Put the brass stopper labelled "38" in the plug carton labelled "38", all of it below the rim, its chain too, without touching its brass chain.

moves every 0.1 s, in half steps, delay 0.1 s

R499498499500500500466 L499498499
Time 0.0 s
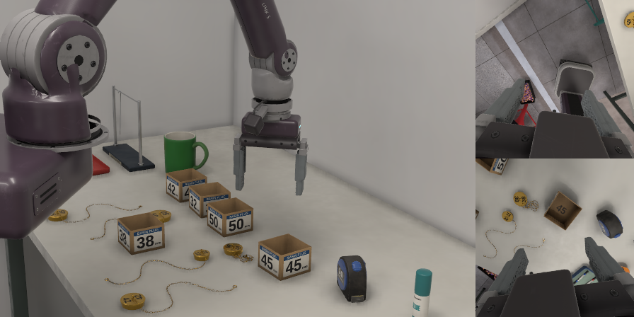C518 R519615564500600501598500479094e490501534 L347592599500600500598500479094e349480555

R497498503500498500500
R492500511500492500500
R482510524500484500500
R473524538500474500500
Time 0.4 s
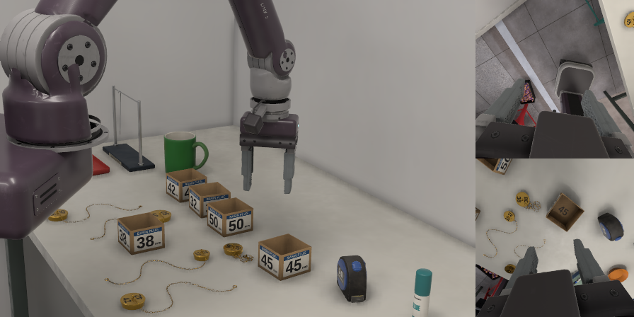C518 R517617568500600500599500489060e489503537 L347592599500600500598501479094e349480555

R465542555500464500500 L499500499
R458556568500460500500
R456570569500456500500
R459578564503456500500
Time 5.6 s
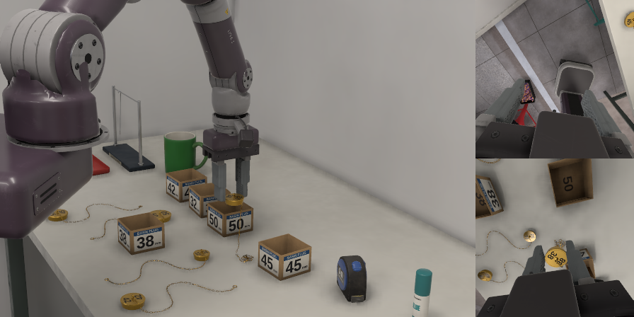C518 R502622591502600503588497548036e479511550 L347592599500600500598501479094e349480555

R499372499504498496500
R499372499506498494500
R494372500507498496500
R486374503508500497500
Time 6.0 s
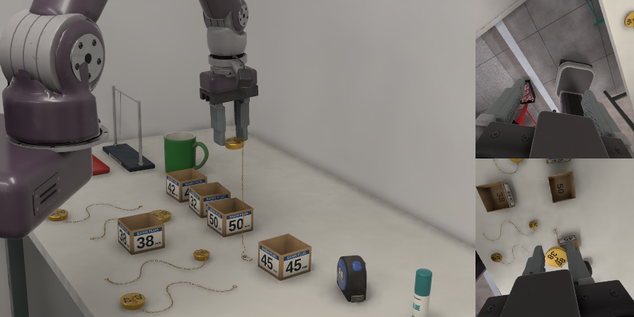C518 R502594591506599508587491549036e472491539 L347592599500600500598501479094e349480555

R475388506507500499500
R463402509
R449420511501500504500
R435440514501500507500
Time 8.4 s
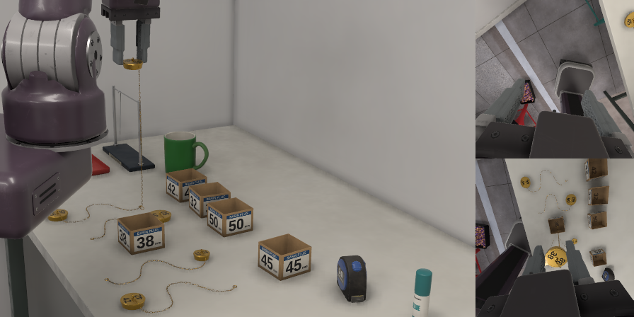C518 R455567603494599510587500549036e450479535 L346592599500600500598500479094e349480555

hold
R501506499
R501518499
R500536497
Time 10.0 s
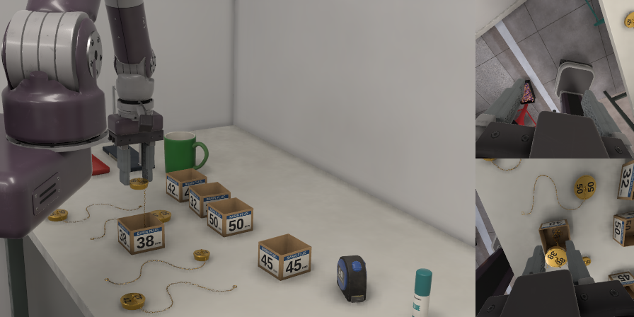C518 R457630600499600501587501549036e453515559 L346592599500600500598500479094e349480555

R504558490
R503538492499500499500
R503522494
hold
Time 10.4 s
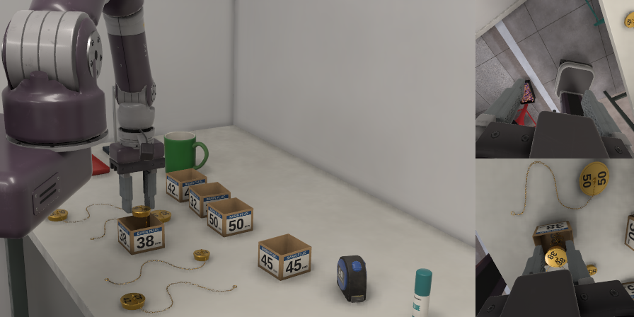C518 R457640598500600499587501549036e453523562 L346592599500600500598500479094e349480555

R500502497
hold
hold
hold
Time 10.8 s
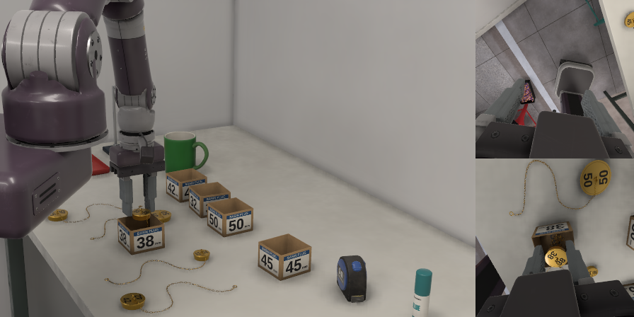C518 R457640598500600500587500549036e453523562 L346592599500600500598500479094e349480555

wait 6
R501502499
R500508500
R499516499501500499500
R499524499
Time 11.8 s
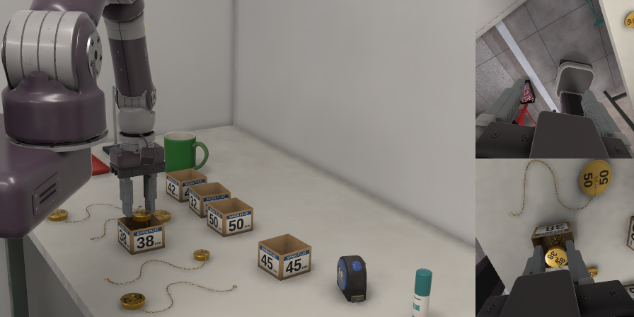C518 R457642599500600500587500549036e453525562 L346592599500600500598500479094e349480555

R499528499
R500526497
R501520499
R500516497
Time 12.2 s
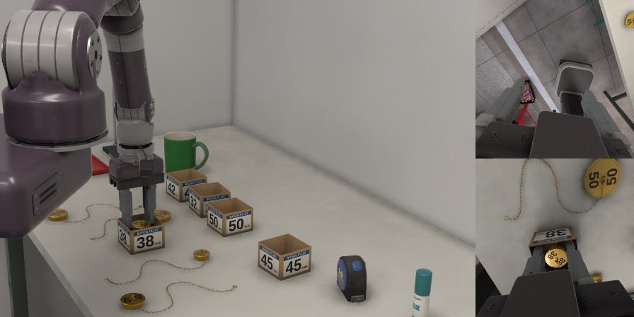C518 R457648598500600500587500549036e453530563 L346592599500600500598500479094e349480555

R501508499
R500506497
hold
hold
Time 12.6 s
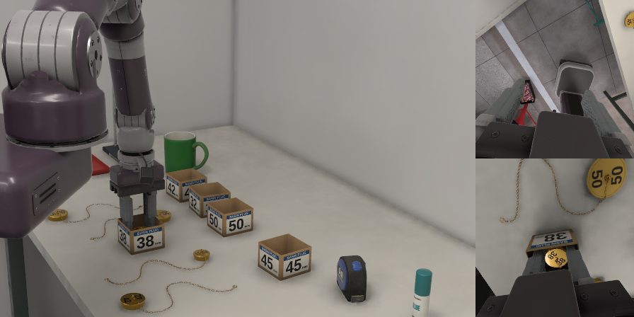C518 R457650598500600500587500549036e453532564 L346592599500600500598500479094e349480555

hold
R501498499500500500510
R501496499499500501504
R500490497
R500482497
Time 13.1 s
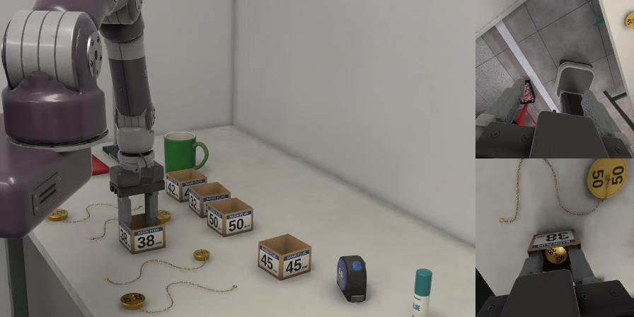C518 R457650598500600499587500549040e453531564 L346592599500600500598500479094e349480555

R500468497
R500452497
R500434497
R500422500500502500540
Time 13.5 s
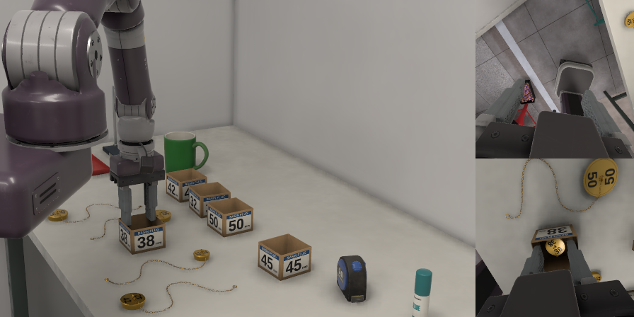C518 R457641598500600500587500549040e453522561 L346592599500600500598500479094e349480555

R501424499500502500540
R500436497499500499540
R500454497497500500514
R500472500
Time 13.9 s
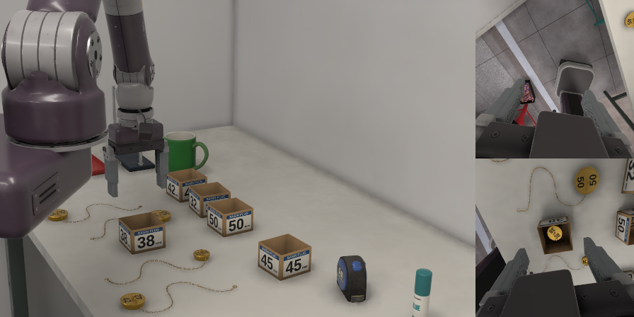C518 R457626598500600500587500549094e452511558 L346592599500600500598500479094e349480555

R501486499500500500500
hold
hold
hold
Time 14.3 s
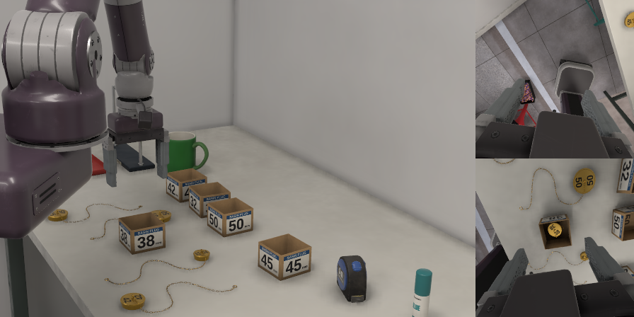C518 R457624598500600500587500549093e452510557 L346592599500600500598500479094e349480555

hold
hold
hold
hold
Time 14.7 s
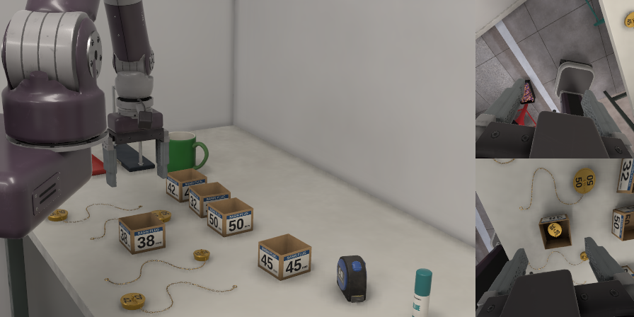C518 R457624598500600499587500549093e452510557 L346592599500600500598500479094e349480555

hold
hold
hold
hold
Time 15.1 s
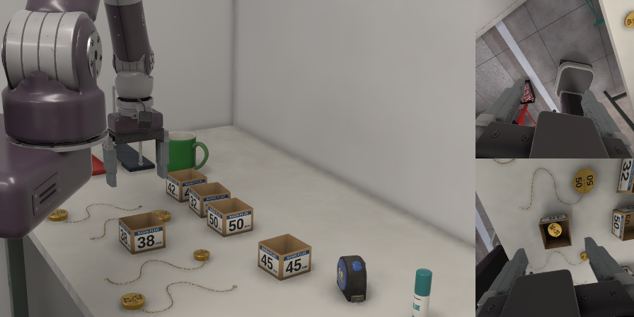C518 R457624598500600499587500549093e452510557 L346592599500600500598500479094e349480555

done
